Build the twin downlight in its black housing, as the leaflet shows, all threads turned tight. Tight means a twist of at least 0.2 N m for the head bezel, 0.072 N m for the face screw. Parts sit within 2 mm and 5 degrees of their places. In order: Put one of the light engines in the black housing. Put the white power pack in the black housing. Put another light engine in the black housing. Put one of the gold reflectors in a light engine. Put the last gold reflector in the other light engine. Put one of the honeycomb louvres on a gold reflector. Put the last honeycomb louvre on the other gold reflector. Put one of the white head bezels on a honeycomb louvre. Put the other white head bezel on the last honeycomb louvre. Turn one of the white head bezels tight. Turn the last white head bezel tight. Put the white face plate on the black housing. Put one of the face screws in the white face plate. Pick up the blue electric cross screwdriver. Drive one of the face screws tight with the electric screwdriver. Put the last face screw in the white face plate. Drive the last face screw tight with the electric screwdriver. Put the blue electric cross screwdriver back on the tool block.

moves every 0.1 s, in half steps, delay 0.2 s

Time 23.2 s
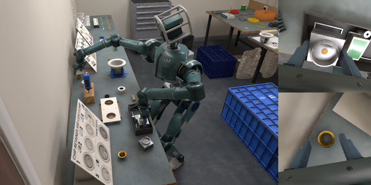C535 R365728651465591522554500584061e452661668 L505729495500600500478500597064e570650464

L496512501
L491524502501502501500
L493518501
L497506500
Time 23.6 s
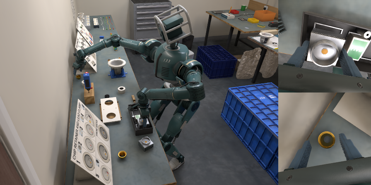C535 R365728651464590523554500584061e452661668 L505730495500600500478500597064e569650464

hold
hold
hold
L500502500
L500506500497500500500
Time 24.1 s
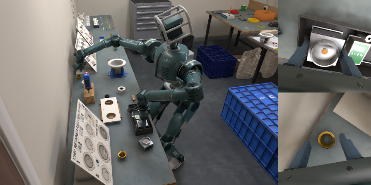C535 R365728651464590523554500584061e452661668 L504733495500600501478499598064e568652464

L500508500
L500508500
L501508499
L500508500
